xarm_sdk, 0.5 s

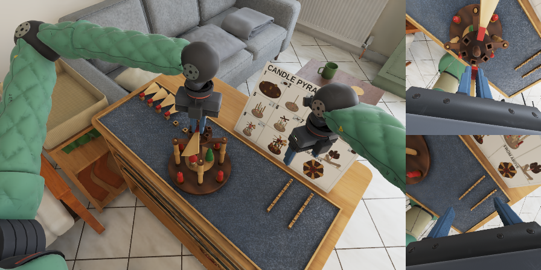R 717 -143 987, 0 0 -100, 84 -55 0, 80. L 584 123 1029, -6 -3 -100, 45 -90 0, 11. Camera 245 -160 1566, 48 38 -79, 63 -77 2
right.set_servo_cartesian([716.9, -143.4, 987.3, 179.9, -0.1, 56.6])
right.set_gripper_position(618)
left.set_servo_cartesian([583.9, 123.2, 1028.9, -180.0, 3.9, 26.4])
left.set_gripper_position(83)

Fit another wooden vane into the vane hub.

right.set_servo_cartesian([716.6, -143.8, 987.6, 179.9, -0.1, 56.6])
left.set_servo_cartesian([583.8, 123.2, 1021.6, -180.1, 3.5, 26.5])
left.set_gripper_position(0)
